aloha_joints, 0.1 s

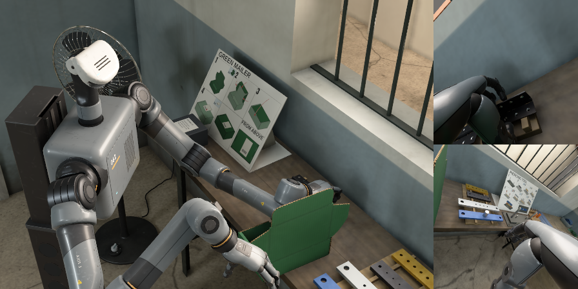R joints 22 51 -8 129 42 -97 40, 538 -265 230, 0 0 -100, 100 0 0, 96, tips 17 -13 122, 29 106 123, 6 107 125, -18 107 121. L joints 35 12 -27 65 -30 -82 89, 703 245 35, 25 24 -94, -53 -78 -34, 26, tips 17 -17 108, 27 -76 109, 6 -44 75, -13 -40 66. Torso joints 681. Base. Camera 692 -1267 1414, -18 77 -61, 98 22 -1
[0.605, 0.204, -0.476, 1.127, -0.527, -1.431, 1.553, 0.27, 0.017, -0.017, 0.108, 0.027, -0.076, 0.109, 0.006, -0.044, 0.075, -0.013, -0.040, 0.066, 0.390, 0.884, -0.141, 2.250, 0.739, -1.697, 0.690, 1.00, 0.017, -0.013, 0.122, 0.029, 0.106, 0.123, 0.006, 0.107, 0.125, -0.018, 0.107, 0.121, 0.681, 0.000, 0.000, 0.000]

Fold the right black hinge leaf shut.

[0.614, 0.202, -0.476, 1.084, -0.514, -1.404, 1.565, 0.20, 0.018, -0.024, 0.106, 0.026, -0.069, 0.107, 0.006, -0.044, 0.072, -0.013, -0.040, 0.064, 0.401, 0.882, -0.151, 2.239, 0.738, -1.696, 0.690, 1.00, 0.017, -0.013, 0.122, 0.029, 0.106, 0.124, 0.006, 0.107, 0.125, -0.018, 0.107, 0.121, 0.681, 0.000, 0.000, 0.000]
